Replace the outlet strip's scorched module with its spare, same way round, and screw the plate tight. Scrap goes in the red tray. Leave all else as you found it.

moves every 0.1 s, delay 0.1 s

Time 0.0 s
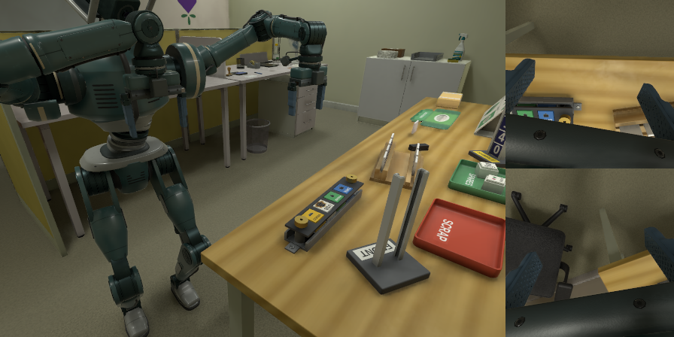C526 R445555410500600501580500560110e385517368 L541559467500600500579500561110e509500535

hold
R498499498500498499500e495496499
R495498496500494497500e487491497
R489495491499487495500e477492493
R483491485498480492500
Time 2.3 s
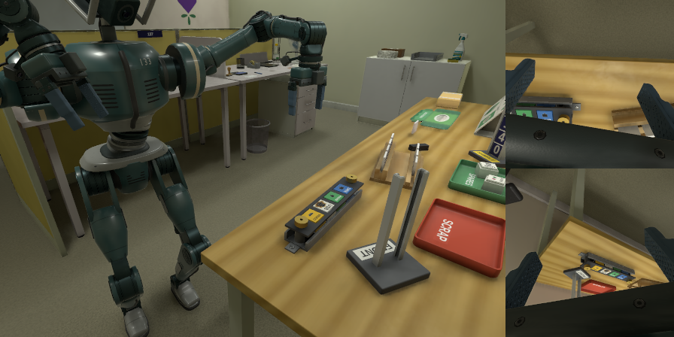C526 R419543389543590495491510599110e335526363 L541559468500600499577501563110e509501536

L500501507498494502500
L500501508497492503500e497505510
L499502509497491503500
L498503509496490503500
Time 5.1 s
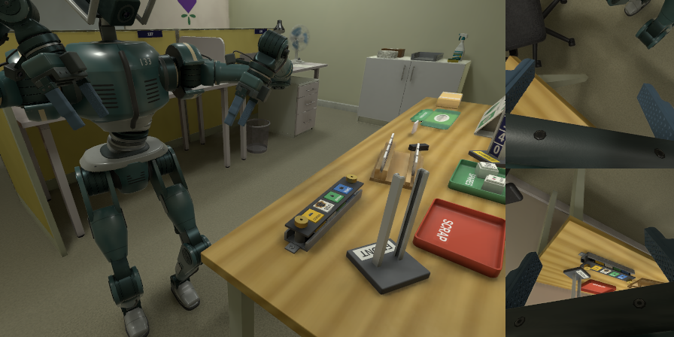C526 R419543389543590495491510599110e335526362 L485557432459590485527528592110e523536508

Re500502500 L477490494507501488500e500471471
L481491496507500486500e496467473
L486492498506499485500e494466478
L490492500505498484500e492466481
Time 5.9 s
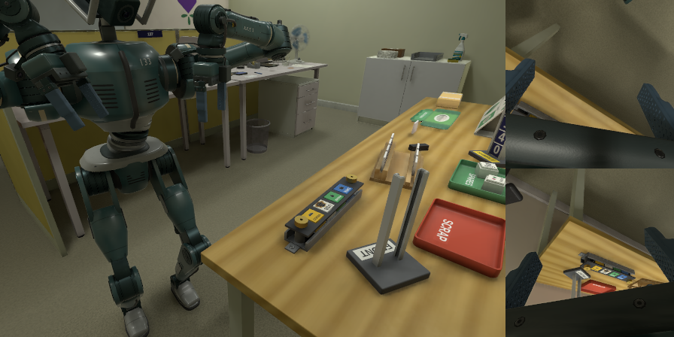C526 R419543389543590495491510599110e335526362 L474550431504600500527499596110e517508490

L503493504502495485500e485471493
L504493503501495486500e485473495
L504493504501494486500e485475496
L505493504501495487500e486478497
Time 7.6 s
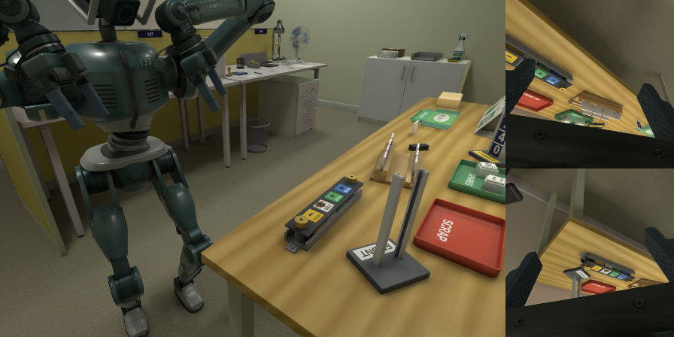C526 R419543389543590495491510599110e335526362 L479543435545589506506490599110e504486488

B510511498
B514514498
B517518498
B520522497
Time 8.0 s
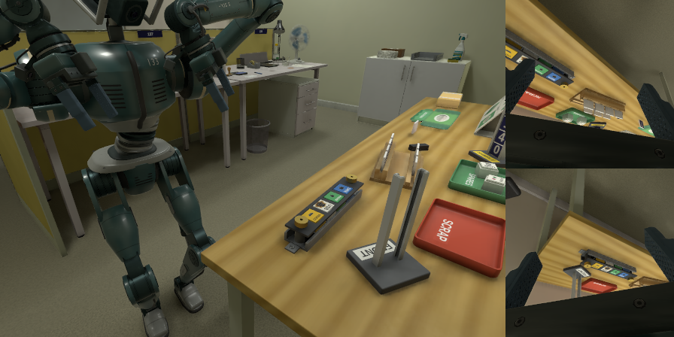C526 R427543388543590495492510599110e343526362 L487543434545589506506490599110e512486487

B523525496
B526528496
B528531496
B530533496
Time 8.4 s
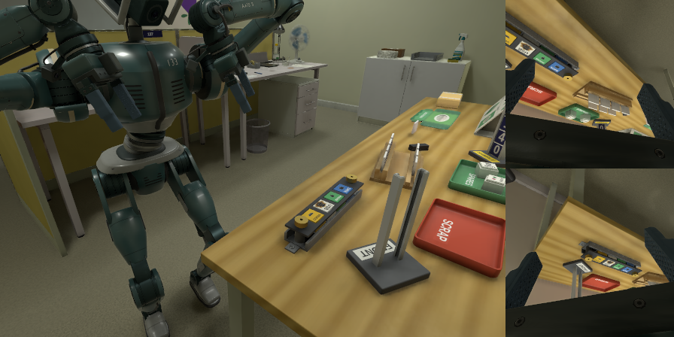C526 R442543386543590494493510599110e358526361 L503543431545589506508490599110e528486484

B532534495
B534536495
B535537495
B535538495
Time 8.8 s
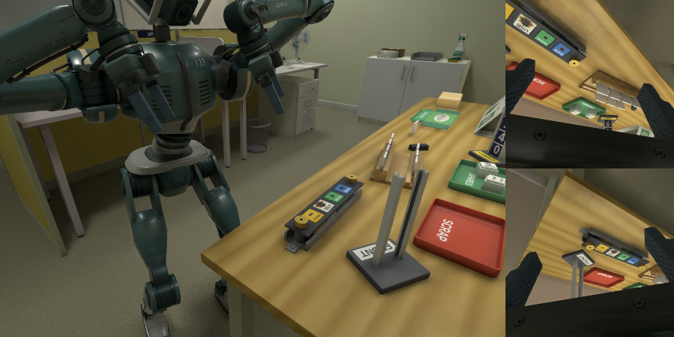C526 R462543383542590494494510599110e377526359 L523543427545589505509490599110e550486479

B535538494
B535538494
B534537495
B533536496
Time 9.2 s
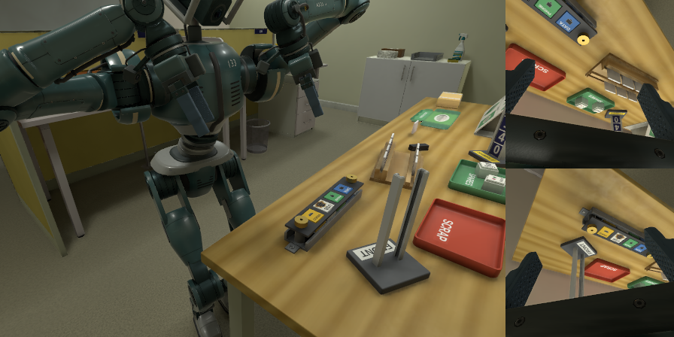C526 R483543379542590493496510599110e398526357 L545543423545589504511490599110e572486474

B531534495
B530532495
B528530496
B525527497
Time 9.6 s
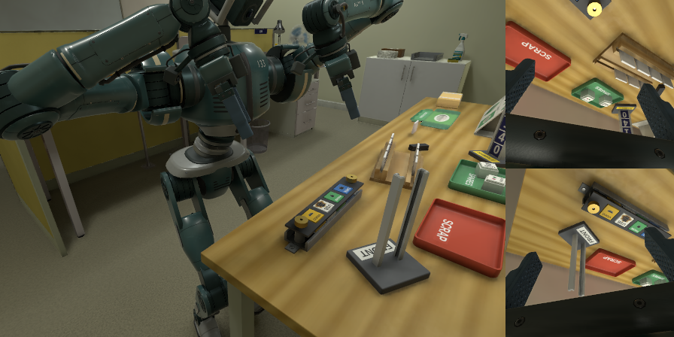C526 R501543376542590492497510599110e415526355 L564543419546589503512490599110e591486470

B522524497
B519521497
B516517497
B513513498
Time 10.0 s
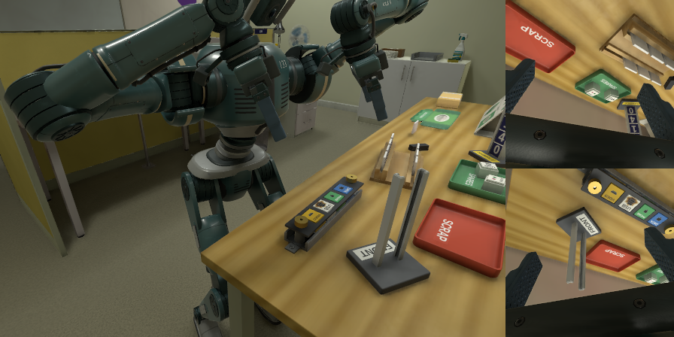C526 R513543374542590492498510599110e427526354 L576543416545589503513490599110e604486467

B509510499
B505506499
hold
hold
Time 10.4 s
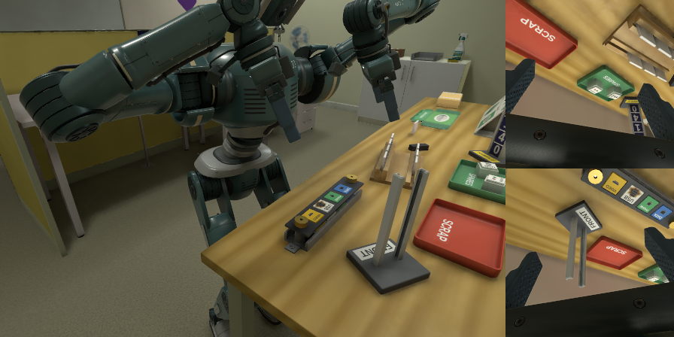C526 R516543373542590492498510599110e431526353 L580543415545589503513490599110e608486466

hold
hold
R501502500502505501460 L499502501502505502460
R502504500506512502460 L498505502505511503460
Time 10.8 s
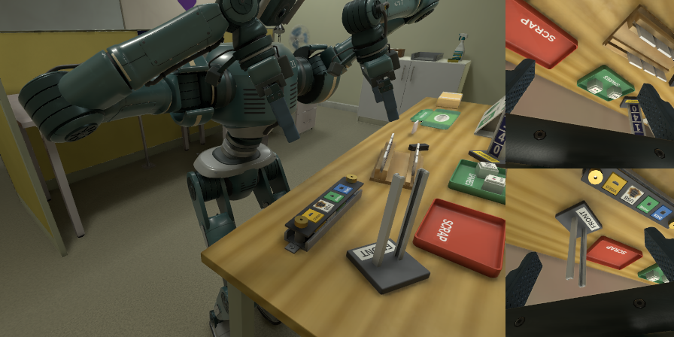C526 R516543373541591492501509600108e431526353 L579543415545589503516489598109e608486466

R504508500510521503460 L496509503509521506460
R506512501514530504460 L494512504512530509460
R508514501516539505460 L493515506514539511460
R508516501517545506463 L491517507515545512463e516521504
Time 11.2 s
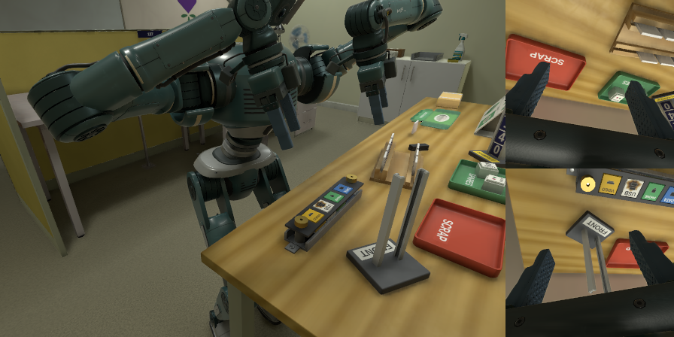C526 R518548374533594493543491590072e437526351 L577548417535594502557477579073e613493467

R508516501516548507500 L491518507514547513500e515522505
R508516501514549507500e520493497 L491517507512548513500e515524506
R508516501512549508500e520493498 L491517507509549513500e515526507
R508516501511549508500e520495498 L491517507507550513500e514525508
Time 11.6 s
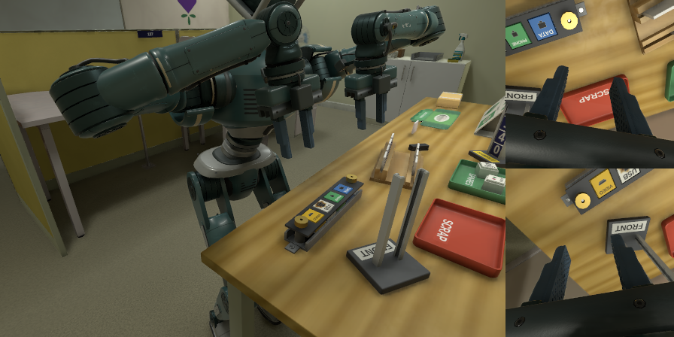C526 R522555374518598496592485535044e446523350 L573556420518598501597482516045e620503469

R508516501509550508500 L491517507505550512500
R508516501507551508500 L492517506503550510500
R506515501505551506500 L494516505501550508500
R505515500503550505500 L495515503500551506500e506518504
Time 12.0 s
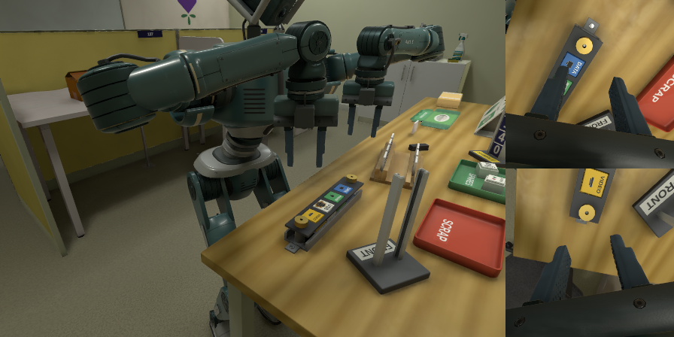C526 R525562374504600499592496460044e454522350 L570563422503600500583498444045e625514472

R503514500502551503500 L497514502500551503500e504514501
R501513500501551501500 L499514501500551501500e504514499
R500513500500551500500 L500514501499552501500e502515498
R500513500500552500500 L500515500499552501500e502513499
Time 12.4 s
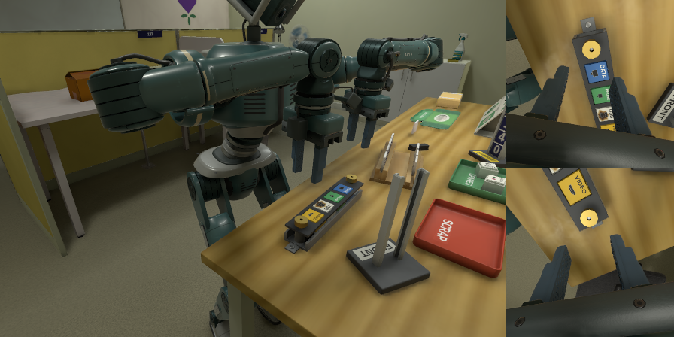C526 R526568374500600500539500408044e456522350 L569570423500600500520500402045e626521472

R500513500500552500500 L500514500499552500500e502513498
R500513500500551500500 L500514500499552500500e501511498
R500513500500551499500e498499500 L500514500499551500500
R500513500500551499500e498499500 L500514500499551501500
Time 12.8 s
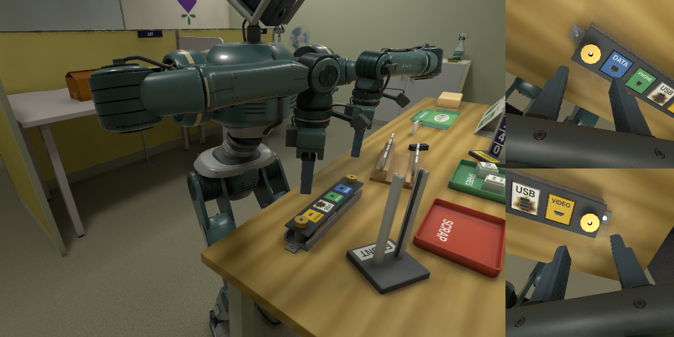C526 R526574374500600500463500407044e456522350 L569576423500600500446500416045e627525471

R500513500500552499500e498499500 L500514500499552501500
R500513500500552500500 L500514500499552500500
R500513500500551500500 L500514501499552500500
R500513500500551500500 L500514500499551500500
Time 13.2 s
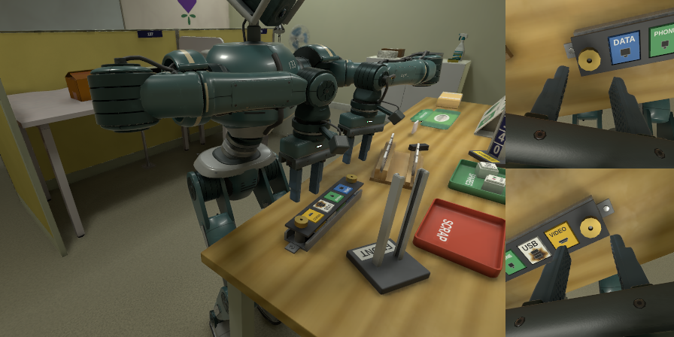C526 R526580374500600500409500459044e456523350 L569582423500600500402500479045e627531471

R500513500500551500500 L500512500499546501500
R500513500500551499500 L500510500500539501500e501505501
R500512501500546499500 L500508500500528500500e500501499
R500509500500539500500 L500505500499517500500
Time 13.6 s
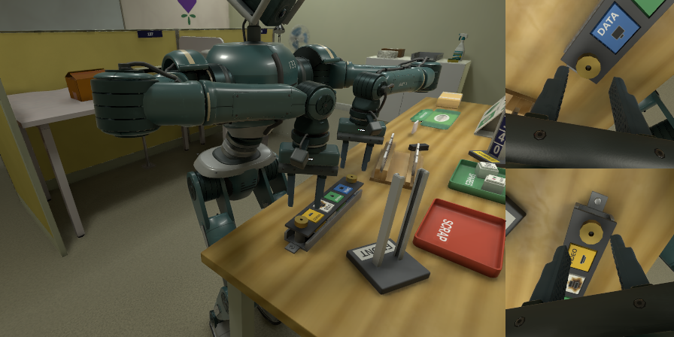C526 R526585374500600500405500532044e456524349 L569587423500600500407500536045e627533471

R500506500501528500500 L500502500499508500500
R500504500500518500500e500498500
R500502500500508500500
R500501500500502500500
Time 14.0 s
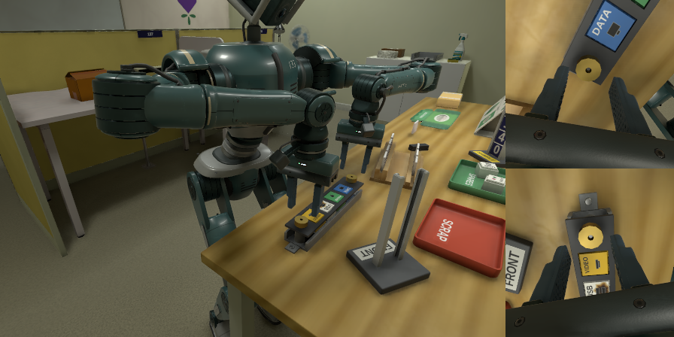C526 R526587374500600500419500558044e456524349 L569587423500600500410500543045e627534471

hold
R500500500
hold
R500502500500497500500 L500502500500501500500
R499506500500494500500 L501506500
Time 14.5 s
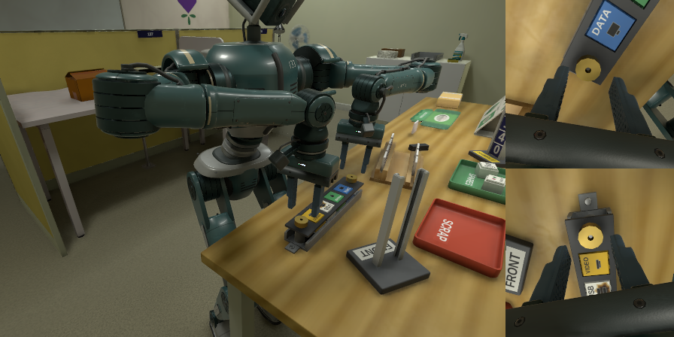C526 R526587374500600500419500558044e456524349 L569587423500600500410500543045e627534471

R499511500500491500500 L501511499500501499500
R499515500500490500500 L501514499
R499515500501492501500 L501514499
R500513500 L501512500
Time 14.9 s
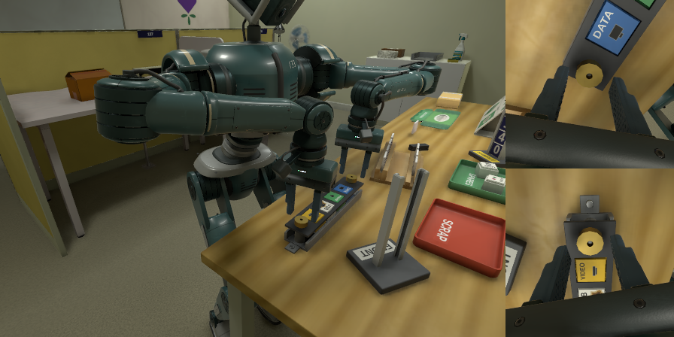C526 R526593374500600500412500547044e456527349 L569592423501600500410501544045e627537471

R500510500500498500500 L500509500
R500506500 L500505500
L500502500
hold
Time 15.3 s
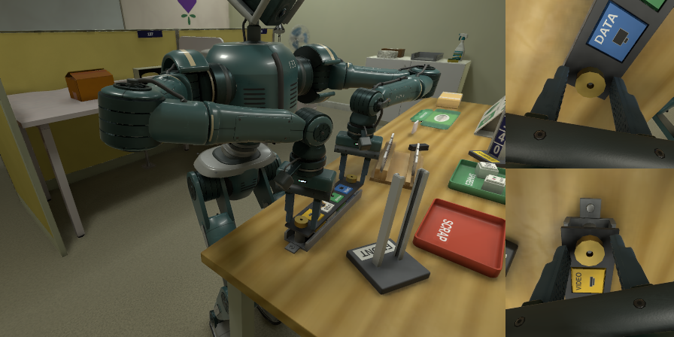C526 R526596374499600501410499544044e457529349 L569596423501600500410501544045e627538471

R500500500500501500460 L500500500499500500460
R500500500500501500460 L500500500499501500460
R500500500500500500462 L500500500500500500460
L500500500501500500467
